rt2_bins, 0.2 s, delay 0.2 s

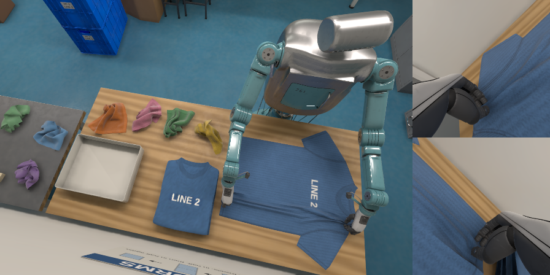R 672 -289 796, 1 0 -100, 100 0 1, 12, tips 15 34 124, 21 60 126, 4 60 125. L 671 313 794, 2 0 -100, -100 0 -2, 3, tips 16 -42 122, 21 -58 124, 4 -60 124. Base. Camera 816 -358 1982, -36 -8 -93, -20 98 -1

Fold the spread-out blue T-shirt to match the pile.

0 128 128 128 128 128 128 255 129 137 123 128 122 125 128 124 127 128 128 127 128 128 128 255 129 123 124 128 132 126 128 131 127 128 128 128
